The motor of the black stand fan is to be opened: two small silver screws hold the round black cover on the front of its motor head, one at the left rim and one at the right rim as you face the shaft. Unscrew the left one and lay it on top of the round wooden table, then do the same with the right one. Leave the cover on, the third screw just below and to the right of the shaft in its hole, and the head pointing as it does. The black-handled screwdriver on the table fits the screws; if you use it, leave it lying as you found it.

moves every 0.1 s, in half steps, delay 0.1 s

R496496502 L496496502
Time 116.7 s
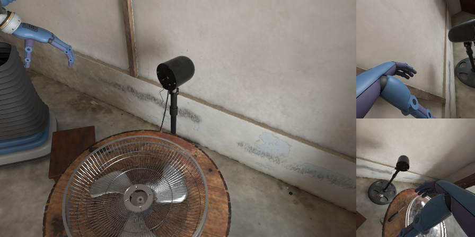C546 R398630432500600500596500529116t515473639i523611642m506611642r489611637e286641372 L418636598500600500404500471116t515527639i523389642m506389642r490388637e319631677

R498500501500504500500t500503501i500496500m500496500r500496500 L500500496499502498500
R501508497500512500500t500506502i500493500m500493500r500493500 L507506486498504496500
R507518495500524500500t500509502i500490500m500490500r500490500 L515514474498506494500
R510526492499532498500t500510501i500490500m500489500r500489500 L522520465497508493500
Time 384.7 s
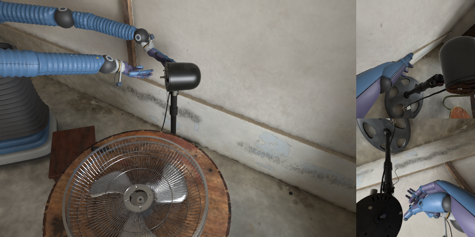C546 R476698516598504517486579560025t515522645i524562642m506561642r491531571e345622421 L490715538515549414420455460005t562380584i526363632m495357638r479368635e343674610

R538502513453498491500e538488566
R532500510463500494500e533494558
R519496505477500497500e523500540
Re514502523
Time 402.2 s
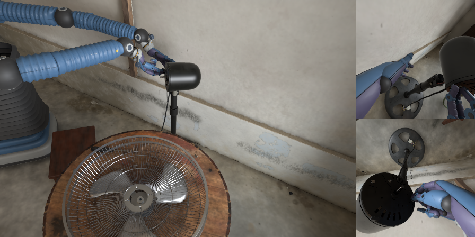C546 R494691519595521522474593526000t523571636i523584642m507580642r491531571e356637428 L490715538515549414420455460005t562380584i526363632m495357638r479368635e343673611

Rt497484506m499500500
hold
R499494503t499497501
R496494502t500505498
R492494501t501509496
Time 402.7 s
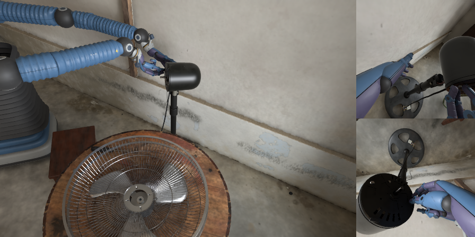C546 R493691519595521522473593526004t522562640i523583642m506580642r491531571e356637428 L489715538515549414420455460005t562380584i526363632m495357638r479368635e343673611

R487494499e503502503
R484494498t501508496
R482494499t500502499
R480496498t499499501
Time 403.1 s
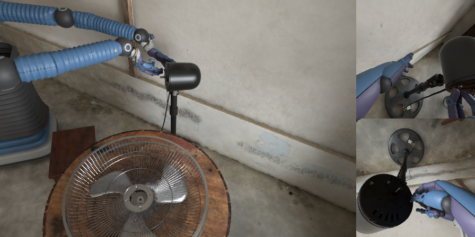C546 R492690519595521522474593526000t523571637i523583642m506580642r491531571e355636426 L490715538515549414420455460005t562380584i526363632m495357638r479368635e343673611

R484496498t499497502
hold
hold
hold
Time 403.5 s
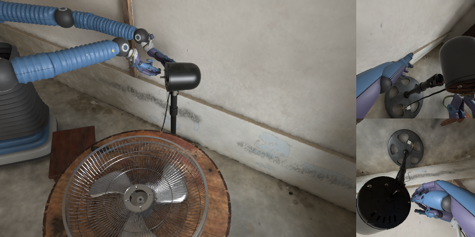C546 R489691518595521522474593526000t522569638i523583642m506580642r491531571e354636424 L489715538515549414420455460005t562380584i526363632m495357638r479368635e343673611

R471492499503508503500t493451507i501482500m501485500
R442492491509518507500t493449507i501485500m501488500e486492482
R425492477519538516500t495452503i500492500m500494500e479488474
R426494463531558524500m500502500e479490476
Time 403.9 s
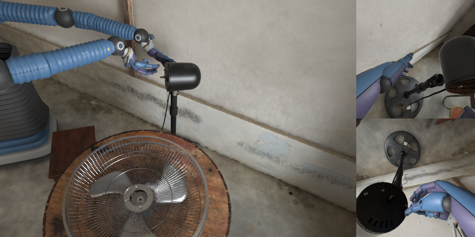C546 R482690516596523514473590533029t516525646i524569642m506569642r491531571e351635421 L490715538515549414420455460005t562380584i526363632m495357638r479368635e343673611

R442500453539574525500t500491499
R460502445540582524500
R469502441542584524500e498504496
R471500441543586519500e496500495
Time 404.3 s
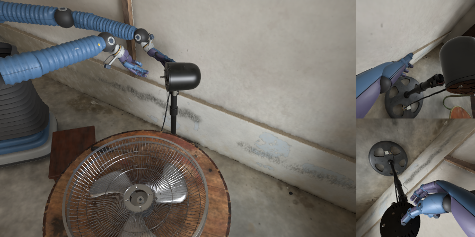C546 R470692503587542472487572568045t515512644i524571642m506571642r491531571e347633416 L490715538515549414420455460005t562380584i526363632m495357638r479368635e343674611

R471498441543586515500e498502496
R473498440543586510500e496508491
R474500437544588506500e492510486
R475504435544588501500e490518480
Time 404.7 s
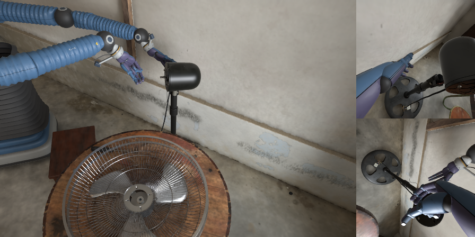C546 R463694488554563444530548583045t515512644i524571642m506571642r491531571e344633413 L489714538515549414420455460005t562380584i526363632m495357638r479368635e343673610

R475502435542588498500e485522474
R472498432543586493500e481524469
R471500430543586489500e474524463
R470502428543586484500e471528460
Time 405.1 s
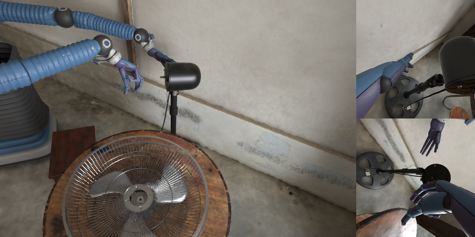C546 R456696474518581444578522558045t515512644i524571642m506572642r491531571e340636407 L490715538515549414420455460005t562380584i526363632m495357638r479368635e343673611

R471500430542584481500e465532456
R468502429543584478500e462536455
R466504428543584474500e456542451
R464502428542582470500e452542451
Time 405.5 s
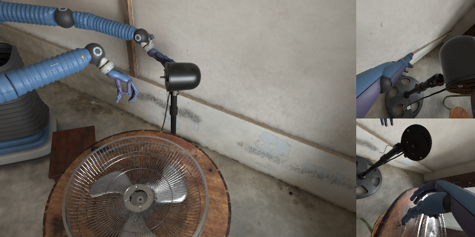C546 R449698459503594466600498503045t515512644i524571642m506572642r491531571e331643396 L490715538515549414420455460005t562380584i526363632m495357638r479368635e343674611

R461504427542580465500e447548450
R460506430543578463500e443548452
R460506430542576459500e442552455
R459506432541574457500e442548459
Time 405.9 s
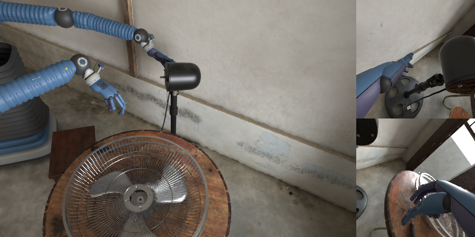C546 R442700445516598493581482445045t515512644i524571642m506572642r491531571e318652385 L489715538515549414420455460005t562380584i526363632m495357638r479368635e343674611

R457508433542574455500e441546462
R455516434540570451500e441544468
R454542435537564452500
R451568438534556456500
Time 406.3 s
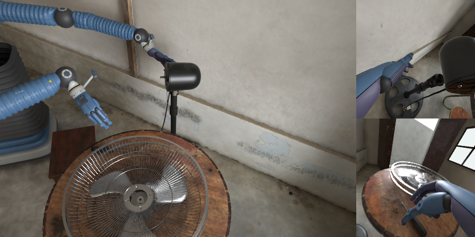C546 R434703431549587504535484408045t515512644i524571642m506572642r491531571e304663376 L489715538515549414420455460005t562380584i526363632m495357638r479368635e343674611

R454582446525544461500
R461580453519534468500
R470562465514524477500
R477542477511516485500
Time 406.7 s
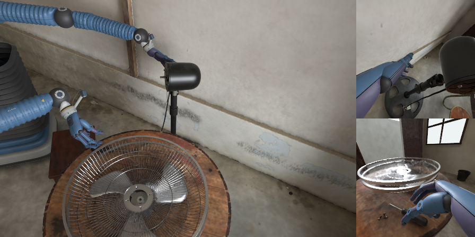C546 R427720419571570500503497400045t515512644i524571642m506572642r491531571e292672371 L489715538515549414420455460005t562380584i526363632m495357638r479368635e343674610

R487518488505510491500
R494504496
hold
hold
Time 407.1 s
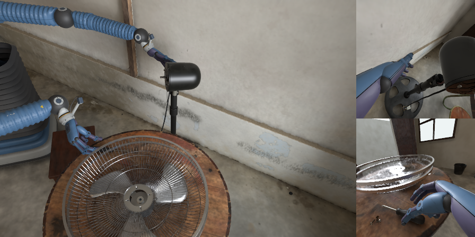C546 R425724417575566498497500400045t515512644i524571642m506572642r491531571e289673370 L489714538515549414420455460005t562380584i526363632m495357638r479368635e343674610

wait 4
R501496502
hold
hold
hold
R498500501
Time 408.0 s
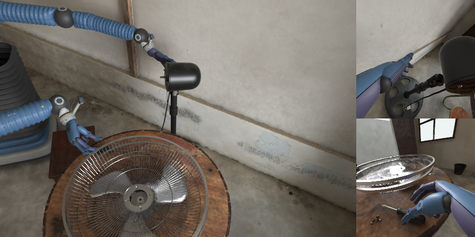C546 R425724417575567498497500400045t515512644i524571642m506572642r491531571e289673370 L489715538515549414420455460005t562380584i526363632m495357638r479368635e343674610

R501508502
R503518501
R504524500
R504524500
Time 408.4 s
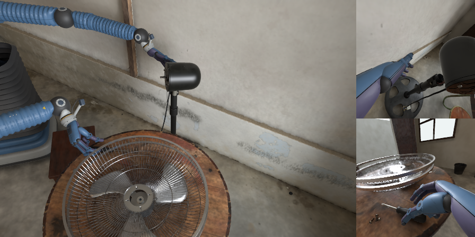C546 R426727417575567498497500400045t515512644i524571642m506572642r491531571e290673370 L489715538515549414420455460005t562380584i526363632m495357638r479368635e343674610

R503520503
R501512502
R501508502
hold
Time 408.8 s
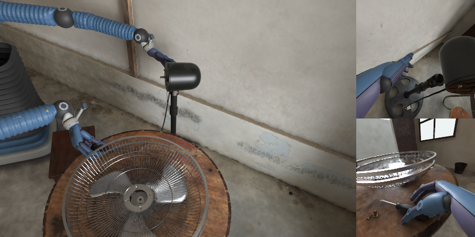C546 R427732417575567498497500400045t515512644i524571642m506572642r491531571e292672371 L489715538515549414420455460005t562380584i526363632m495357638r479368635e343674610

hold
hold
Rt500501500i500498500m500498500
Rt500505500i500495500m500494500
Ri500495500
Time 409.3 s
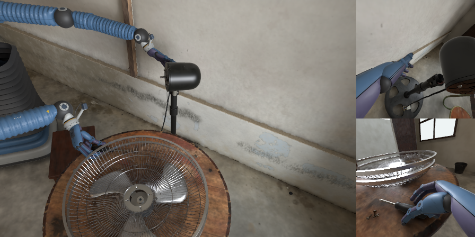C546 R427733417575567498497500400044t515512644i524570642m506570642r491531571e292672371 L489715538515549414420455460005t562380584i526363632m495357638r479368635e343674610

Rt500505500i500495500m500494500
Rt500505500i500495500m500494500
Rt500505500i500495500m500494500
Rt500505500i500495500m500494500
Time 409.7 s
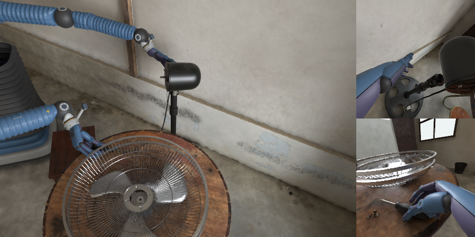C546 R427733417575567498497500400029t515519644i524564642m506562643r491531571e292672371 L489715538515549414420455460005t562380584i526363632m495357638r479368635e343674610

Rt499505500i500495500m500494500
Rt499500500i500495500m500499499
Ri500495500
Ri500495500
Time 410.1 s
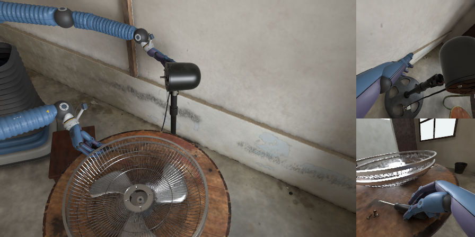C546 R427733417575567498497500400023t515521644i524557642m506560643r491531571e292672371 L489715538515549414420455460005t562380584i526363632m495357638r479368635e343674610

Ri500495500
Rt500506500i500498499m500497499
R498496501t501517500i499494497m500492497r500501497
Rt502528499i498490495m499488495r500500496
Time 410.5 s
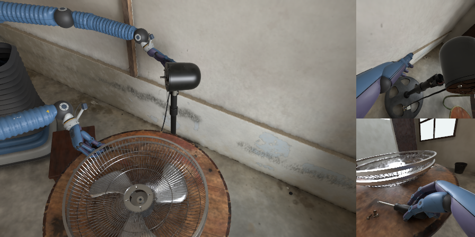C546 R427733417575567498497500400021t515521644i524555643m506560642r491531571e292672371 L489715538515549414420455460005t562380584i526363632m495357638r479368635e343674610

Rt502529498i497488494m499487494r500500496
Rt502529498i497487495m499486494r500501496
Rr500501496
hold
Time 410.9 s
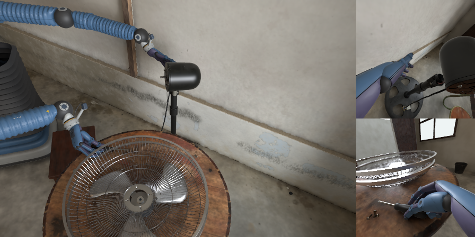C546 R427732417575567498497500400018t515524645i524554642m506559642r491533565e292672371 L489715538515549414420455460005t562380584i526363632m495357638r479368635e343674610

Rm500486494r500501497
Rr500501497
hold
Rt501528498r500501497
hold
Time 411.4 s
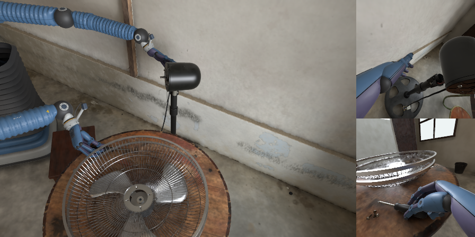C546 R427732417575567498497500400018t515524645i524554642m506559642r491534559e292672371 L489715538515549414420455460005t562380584i526363632m495357638r479368635e343674610

hold
Rr500501499
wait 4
R492476512
R487454525499498503500
R486426545492490508500
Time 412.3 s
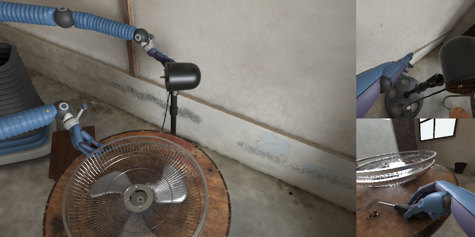C546 R427731418574567498497500400017t513524645i524554642m507560642r491535558e292672371 L489715538515549414420455460005t562380584i526363632m495357638r479368635e343674610

R489410563485480511500t504528498m499485493
R498404574476470516500
R503406576469462524500
R507408579465458525500 L494496500
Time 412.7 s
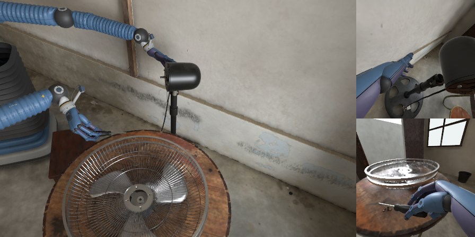C546 R425715430569572500511490401017t513524645i524553642m506559643r491535558e295670372 L489714538515549414420455460005t562380584i526363632m495357638r479368635e343674610

R508408581464458523500
R510408582466458523500
R513412583463458522500e558456530 Le500508474
R527422586463458520500t505528498e565448538
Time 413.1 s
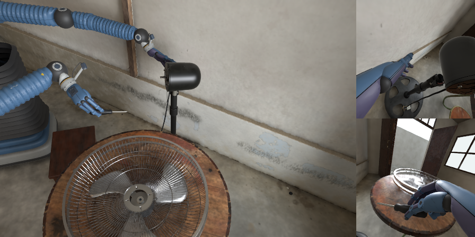C546 R426697446554584499543471414017t513524645i524553642m506559643r491535558e304664376 L490715538515549414420455460005t562380584i526363632m495357638r479368635e343674610

R543430588463458520500e574442548
R552440589461458520500e576442553
R554444590460456519500e575440560
R554444590460456514500
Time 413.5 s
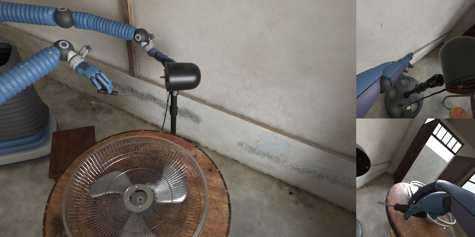C546 R434684464542590489571460442017t515524645i524554642m506559642r491535558e319652386 L490715538515549414420455460005t562380584i526363632m495357638r479368635e343674610

R554444590460456514500
R555444592460458512500
R555444592461458510500e560446573
R554448590460456508500e555446575
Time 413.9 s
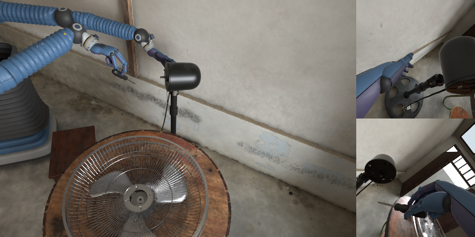C546 R446673483536590475589458480017t515524645i524554642m506559642r491535558e333640399 L490715538515549414420455460005t562380584i526363632m495357638r479368635e343674610

R552446589460456508500e550450575
R552450589459456506500e549458577
R552450589458456504500e545458579
R559462586462460503500e544466579
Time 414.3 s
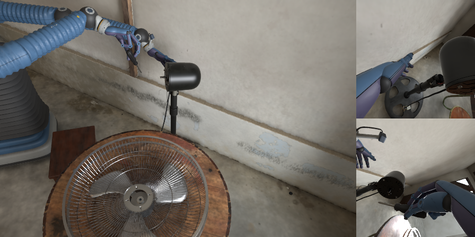C546 R459662501541582461591465521017t515524645i524554642m506559642r491535558e344627415 L490714538515549414420455460005t562380584i526363632m495357638r479368635e343673610

R567472578466464501500e544476581
R572498564474472500500e546496576
R571514546485482500500e542508565
R555518529493490499500
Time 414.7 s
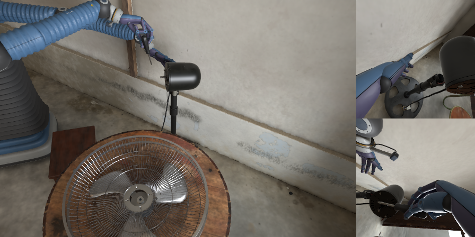C546 R474657517550572453582477552017t515524645i524554642m506559642r491535558e352621432 L490715538515549414420455460005t562380584i526363632m495357638r479368635e343674610

R538514519495494498500
R519506509497496499500
hold
hold
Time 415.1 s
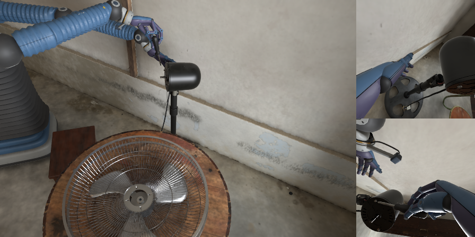C546 R483660522553570452579479557017t515524645i524554642m506559642r491535558e357622439 L490715538515549414420455460005t562380584i526363632m495357638r479368635e343673610

hold
hold
R496496502
hold
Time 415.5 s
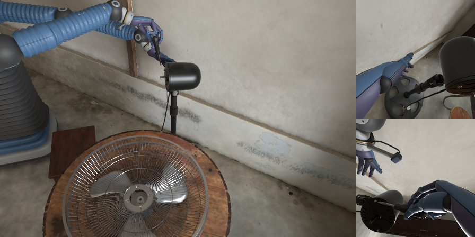C546 R483660522553570453579479557017t515524645i524554642m506559642r491535558e357622439 L490715538515549414420455460005t562380584i526363632m495357638r479368635e343673610

Rt502528498
hold
R496494500
hold
